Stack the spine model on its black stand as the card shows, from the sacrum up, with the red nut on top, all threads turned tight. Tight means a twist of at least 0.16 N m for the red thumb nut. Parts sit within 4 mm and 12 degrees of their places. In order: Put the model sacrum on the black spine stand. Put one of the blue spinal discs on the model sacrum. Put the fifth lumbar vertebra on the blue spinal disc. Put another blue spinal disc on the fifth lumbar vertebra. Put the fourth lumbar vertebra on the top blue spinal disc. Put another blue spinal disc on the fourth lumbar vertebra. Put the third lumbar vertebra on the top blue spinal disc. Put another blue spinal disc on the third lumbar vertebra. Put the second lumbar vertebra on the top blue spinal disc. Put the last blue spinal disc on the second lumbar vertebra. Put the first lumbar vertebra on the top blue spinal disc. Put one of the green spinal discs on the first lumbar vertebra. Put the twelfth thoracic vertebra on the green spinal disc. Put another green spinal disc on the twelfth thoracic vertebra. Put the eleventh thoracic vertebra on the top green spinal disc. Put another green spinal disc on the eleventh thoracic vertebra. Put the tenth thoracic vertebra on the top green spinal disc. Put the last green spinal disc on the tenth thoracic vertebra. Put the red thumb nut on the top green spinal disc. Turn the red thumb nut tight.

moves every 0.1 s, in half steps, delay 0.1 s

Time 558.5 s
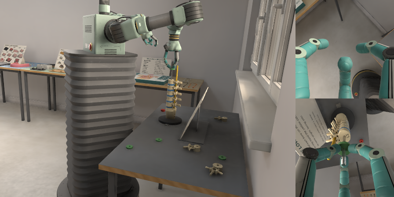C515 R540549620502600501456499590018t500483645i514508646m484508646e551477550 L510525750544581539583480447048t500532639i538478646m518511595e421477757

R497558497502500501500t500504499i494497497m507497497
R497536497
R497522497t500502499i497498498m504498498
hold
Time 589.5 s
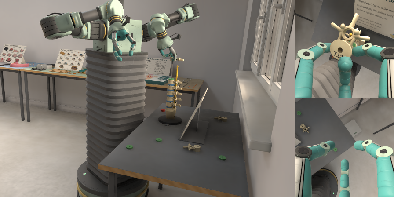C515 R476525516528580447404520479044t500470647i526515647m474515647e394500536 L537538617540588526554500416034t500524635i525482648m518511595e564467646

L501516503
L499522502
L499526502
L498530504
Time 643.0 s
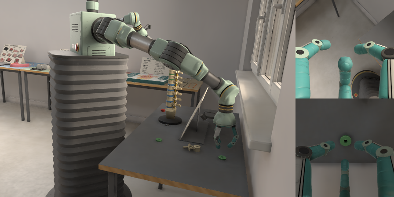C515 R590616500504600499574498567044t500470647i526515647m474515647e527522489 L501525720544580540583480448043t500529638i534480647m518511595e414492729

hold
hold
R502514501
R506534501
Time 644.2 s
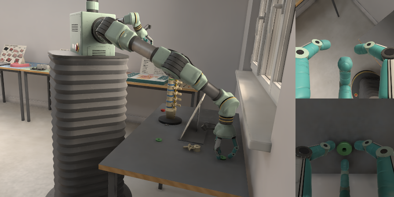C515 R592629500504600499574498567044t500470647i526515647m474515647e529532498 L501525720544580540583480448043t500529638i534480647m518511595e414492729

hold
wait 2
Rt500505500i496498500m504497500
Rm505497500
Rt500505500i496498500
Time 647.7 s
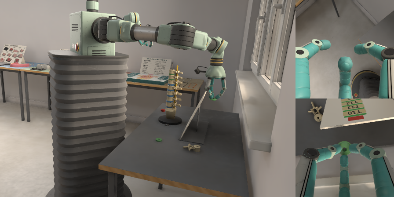C515 R585569545504600498584498555018t500484646i515509646m485507646e533503494 L501525720544580540583480448043t500529638i534480647m518511595e414492729

R429414615502532501500e525442552
R422420617502536501500
R417426617501540503500
R415430618501542503500
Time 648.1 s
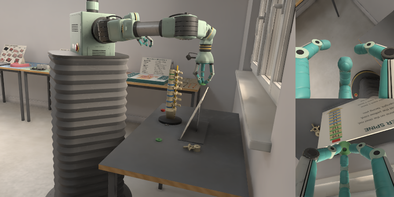C515 R573555565503600498592498539018t500484646i515509646m485507646e537494502 L501525720544580540583480448043t500529638i534480647m518511595e414492729

R416436621499542502500
R418438621500542500500
R419440624500540500500
R420440625502538501500
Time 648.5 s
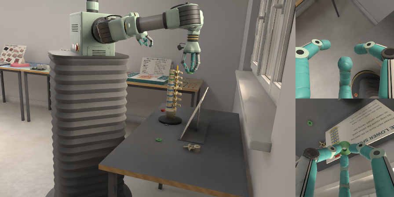C515 R560545585503600497599498516018t500484646i515509646m485507646e541483516 L501525720544580540583480448043t500529638i534480647m518511595e414492729

R423444624502534501500
R430446618502528501500
R443454597502520501500
R457464575502512501500
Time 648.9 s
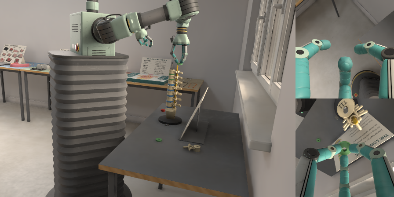C515 R547536606502600497600498497018t500484646i515509646m485507646e541471535 L500525720544580540583480448043t500529638i534480647m518511595e414492729

R472476549
R482484532
R490490513502502501500
R494496504
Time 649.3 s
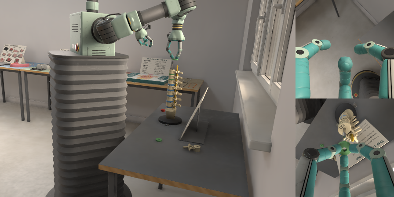C515 R543532615502600498600498493018t500484646i515509646m485507646e540465545 L500525720544580540583480448043t500529638i534480647m518511595e414492729

hold
R499498497500500500500
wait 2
R493498510e503510519
R489498521
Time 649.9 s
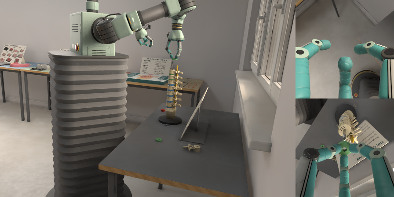C515 R542532615501600498600499492018t500484646i515509646m485507646e539465546 L500525720544580540583480448043t500529638i534480647m518511595e414492729

R487502525500498500500
R491506516
R493510506
R496512498
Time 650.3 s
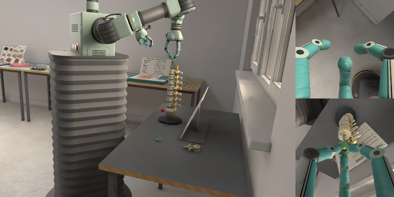C515 R541532619501600498600499493018t500484646i515509646m485507646e539466550 L500525720544580540583480448043t500529638i534480647m518511595e414492729

R497512497
R500512496
R499514497
R499520497
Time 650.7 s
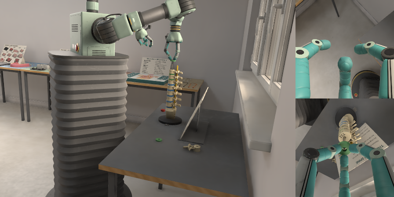C515 R541535619501600498600499493018t500484646i515509646m485507646e540467550 L500525720544580540583480448043t500529638i534480647m518511595e414492729

R499532497
R499542497
R500546496
R500544496
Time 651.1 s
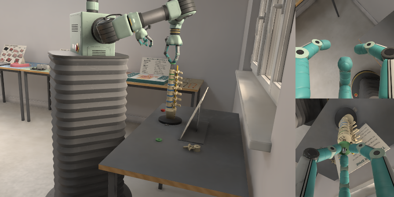C515 R541540620501600498600499493018t500483646i515509646m485507646e541470551 L500525720544580540583480448043t500529638i534480647m518511595e414492729

R500534496
R497524497
hold
hold
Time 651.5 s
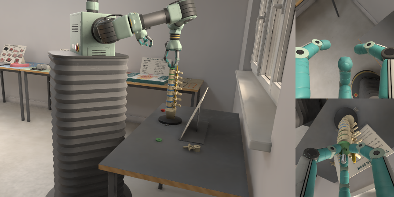C515 R541546619501600498600499493018t500483646i515509646m485507646e542474551 L500525720544580540583480448043t500529638i534480647m518511595e414492729

hold
R499498497
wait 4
R501498494
hold
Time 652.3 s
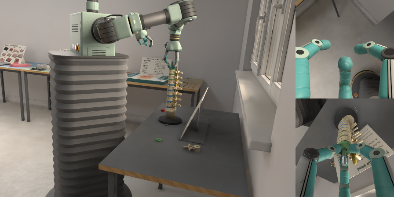C515 R541547619501600498600499493018t500483646i515509646m485507646e543474551 L500525720544580540583480448043t500529638i534480647m518511595e414492729

hold
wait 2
Rt500501499i497498498m504499498
Rt500493500i505503499m495504499
Rt500488500i510506500m489507500
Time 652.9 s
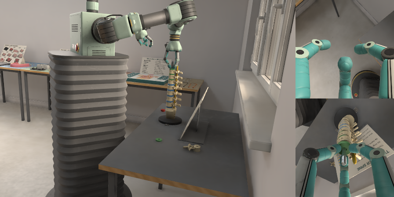C515 R541547619501600498600499493018t500483646i516509646m485507646e543475551 L500525720544580540583480448043t500529638i534480647m518511595e414492729

Rt500488501i511507501m488508501
R497498497
Ri503502501
Rm499501500
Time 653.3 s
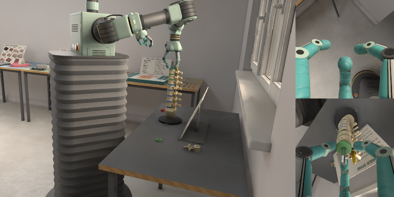C515 R541547619501600498600499493042t500471646i525515646m475514646e543475551 L500525720544580540583480448043t500529638i534480647m518511595e414492729

hold
hold
R499476497
R499452497
R499420497
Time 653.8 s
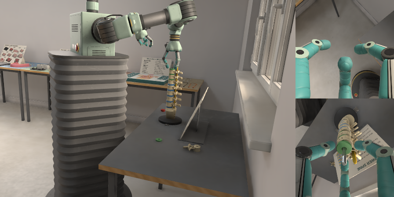C515 R541547619501600498600499493044t500470647i526515647m474515646e543474551 L500525720544580540583480448043t500529638i534480647m518511595e414492729

R500406489500498500500
R509426454503486499500e494476452
R518466412504470500500
R523518375509456499500
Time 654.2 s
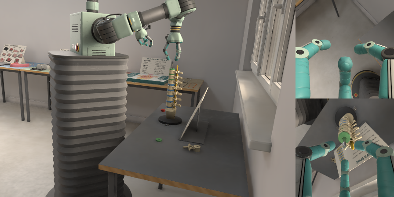C515 R541533618502600498600498495044t500470647i526515647m474515646e540466548 L500525720544580540583480448043t500529638i534480647m518511595e414492729

R522554357509450499500
R513576353509448499500
R503584356510446498500
R494588361510446498500
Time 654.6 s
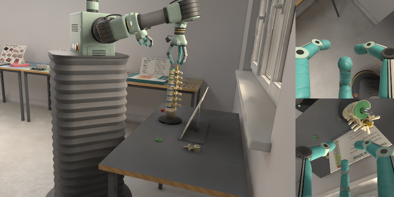C515 R545539596502600504598497521044t500470647i526515647m474515646e542477523 L501525720544580540583480448043t500529638i534480647m518511595e414492729

R492590362508448497500
R491592363507450499500
R493594364507452499500
R495596365508454497500
